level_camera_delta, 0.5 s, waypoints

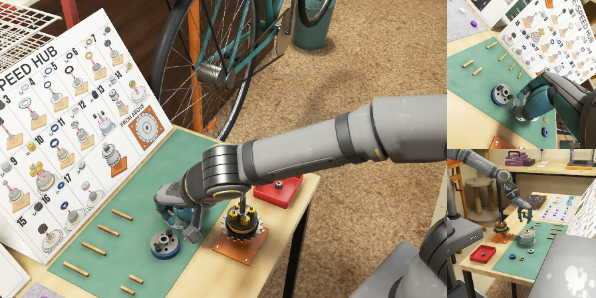R -74 653 519, 7 100 6, -82 3 57, 11, tips 13 23 104, 13 55 105, 5 37 61. Camera 722, 0 68 74, 100 -1 0

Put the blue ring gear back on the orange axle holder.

R473511500492478508499t500500500i500500500m500499501
